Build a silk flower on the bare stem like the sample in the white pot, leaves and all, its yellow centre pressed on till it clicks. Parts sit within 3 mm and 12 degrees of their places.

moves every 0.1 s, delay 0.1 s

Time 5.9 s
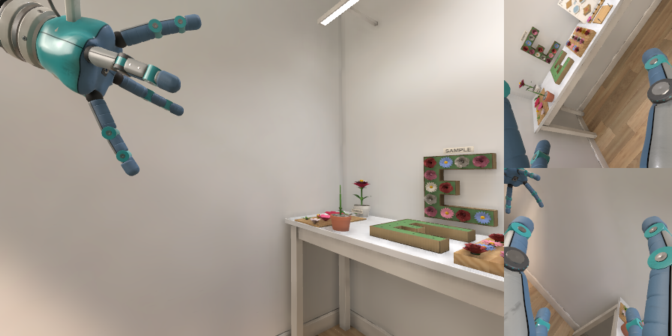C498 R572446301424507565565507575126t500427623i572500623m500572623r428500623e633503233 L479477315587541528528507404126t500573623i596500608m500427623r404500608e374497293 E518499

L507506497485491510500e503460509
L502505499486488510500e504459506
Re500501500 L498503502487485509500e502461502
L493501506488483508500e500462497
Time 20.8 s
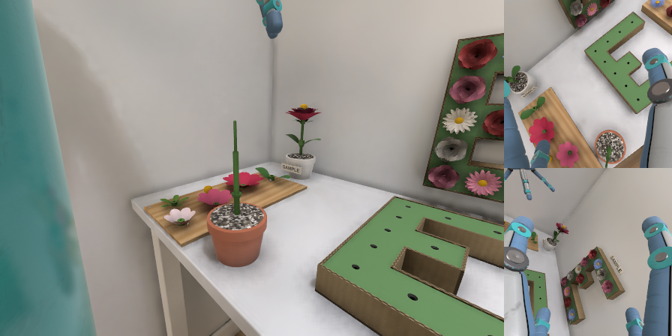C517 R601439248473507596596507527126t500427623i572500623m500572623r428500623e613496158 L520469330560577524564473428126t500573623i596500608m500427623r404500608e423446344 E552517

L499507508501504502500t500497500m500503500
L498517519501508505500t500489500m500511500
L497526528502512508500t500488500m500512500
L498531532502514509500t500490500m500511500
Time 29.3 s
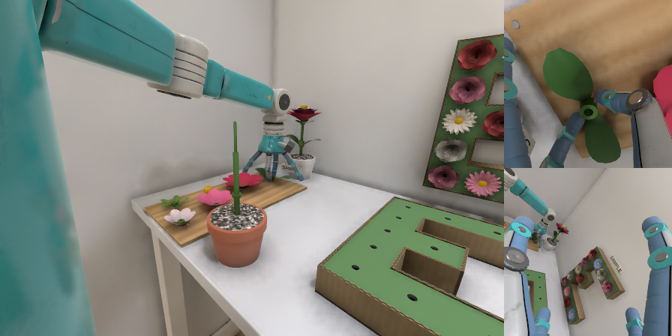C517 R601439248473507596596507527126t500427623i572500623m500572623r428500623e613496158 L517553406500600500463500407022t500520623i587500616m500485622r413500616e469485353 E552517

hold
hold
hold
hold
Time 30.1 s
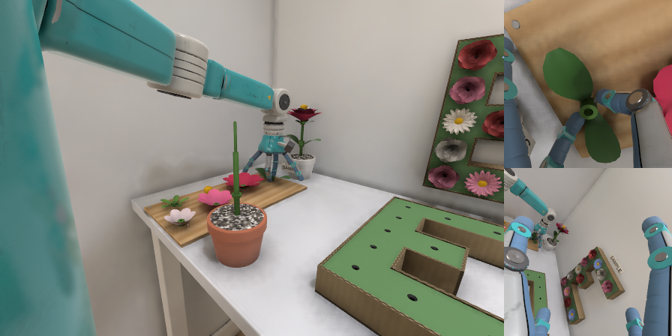C517 R601439248473507596596507527126t500427623i572500623m500572623r428500623e613496158 L517553406500600500463500407021t500520623i587500616m500485622r413500616e469485353 E552517

L500490500t500496499m500501500
L500487499t500498499
L499484499t500498500
L499485499t500498501i510500493m500502501r490500493
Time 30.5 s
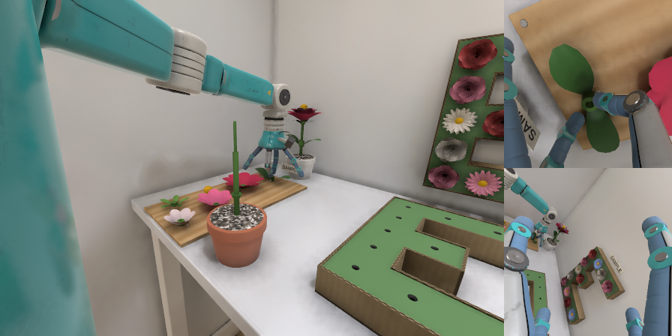C517 R601439248473507596596507527126t500427623i572500623m500572623r428500623e613496158 L517549406500600501463501407017t500516622i587500616m500486622r413500616e468483353 E552517

L499488500m500502502
L500492500t500497501
Lt500497499i501500499m500504498r499500499
Lt500498500i501500499m500501500r499500499
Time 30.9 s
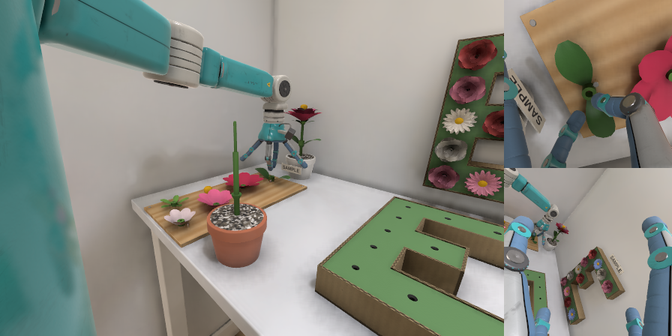C517 R601439248473507596596507527126t500427623i572500623m500572623r428500623e613496158 L517544406500600501463501407013t500514623i595500609m500487623r405500609e467481354 E552517

L499499499
Li502500498r498500498
Lt500505500m500495500
Lt500510500m500490500
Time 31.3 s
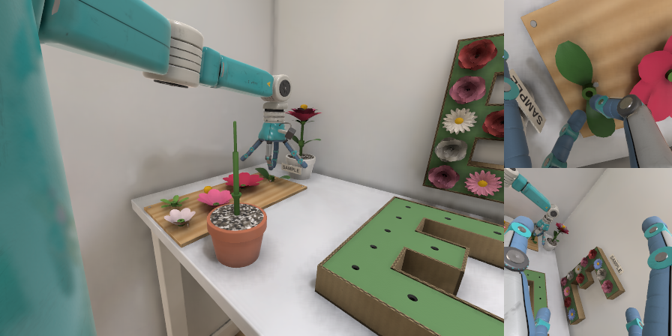C517 R601439248473507596596507527126t500427623i572500623m500572623r428500623e613496158 L517544406500600501463500407010t500512623i595500610m500488623r405500610e467481354 E552517

Li503500497
Lr497500497
hold
hold
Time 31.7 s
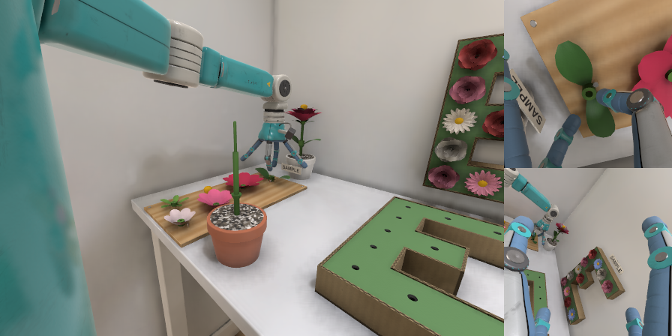C517 R601439248473507596596507527126t500427623i572500623m500572623r428500623e613496158 L517544406500600501463500407029t500521623i594500610m500479623r406500610e467481354 E552517

hold
hold
L499506499499498500500
L498514498499497499500
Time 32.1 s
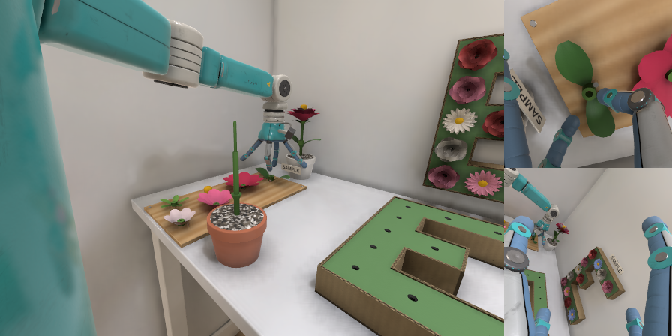C517 R601439248473507596596507527126t500427623i572500623m500572623r428500623e613496158 L517544406500600501463500407030t500521623i594500610m500478623r406500610e467481354 E552517

L499515499500498499500
L499511500
L499509499
L499507499
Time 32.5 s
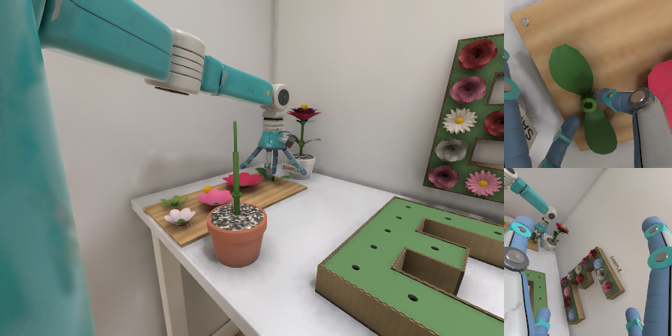C517 R601439248473507596596507527126t500427623i572500623m500572623r428500623e613496158 L517551406501600500466500406030t500522623i594500610m500478623r406500610e468484353 E552517

hold
L500500500
hold
hold
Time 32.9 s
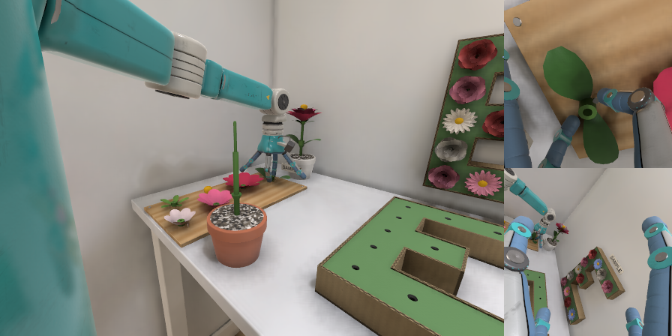C517 R601439248473507596596507527126t500427623i572500623m500572623r428500623e613496158 L517553406501600500466500406030t500522623i594500610m500478623r406500610e468485353 E552517

Li502500498m500505500r498500498
hold
Lm500505500
Lm500506500
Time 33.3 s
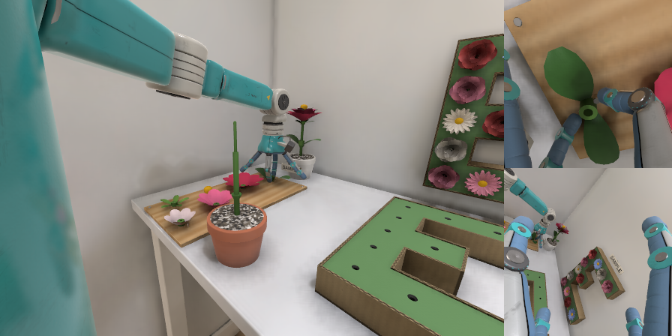C517 R601439248473507596596507527126t500427623i572500623m500572623r428500623e613496158 L517553406501600500466500406027t500522623i594500610m500482623r406500610e468485353 E552517

Lm500506500
Lt500497499i502500499m500504498r498500499
Lt500496499i499500500m500503497r501500500
Lt500494499i498500501m500504498r502500501
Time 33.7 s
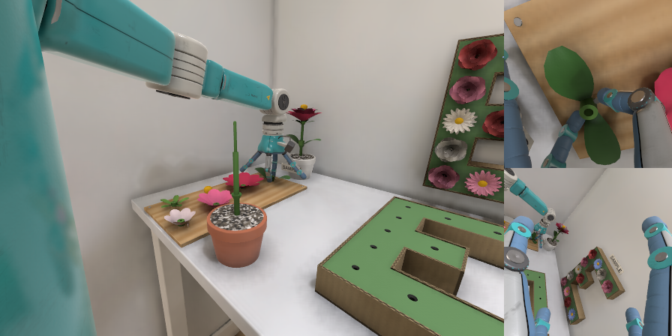C517 R601439248473507596596507527126t500427623i572500623m500572623r428500623e613496158 L517553406501600500466500406021t500521623i594500610m500487622r406500610e468485353 E552517

Lt500495499i495500504r505500504
Lm500503499
Li496500503r504500503
Li496500503r504500503
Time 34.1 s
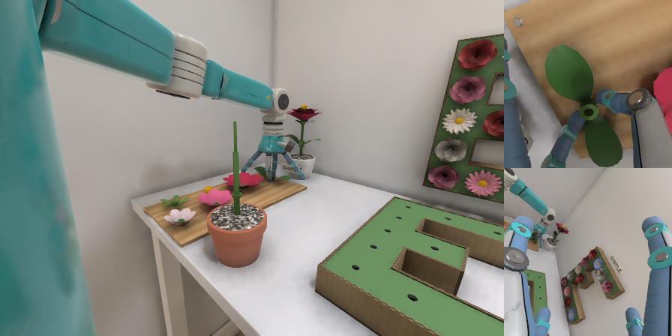C517 R601439248473507596596507527126t500427623i572500623m500572623r428500623e613496158 L517553406501600500466500406020t500520623i589500614m500487622r411500614e468485353 E552517

hold
hold
hold
hold
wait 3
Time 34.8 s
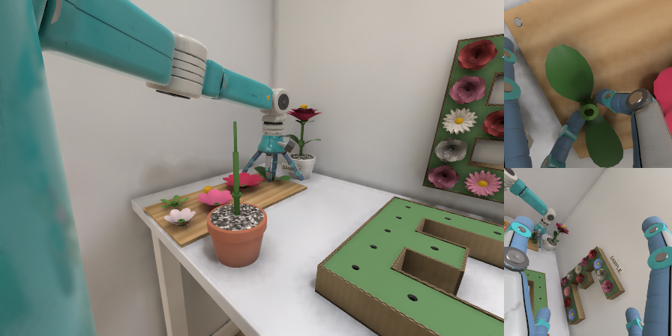C517 R601439248473507596596507527126t500427623i572500623m500572623r428500623e613496158 L517553406501600500466500406020t500520623i587500616m500487622r413500616e468485353 E552517

Lm500502499
hold
hold
hold
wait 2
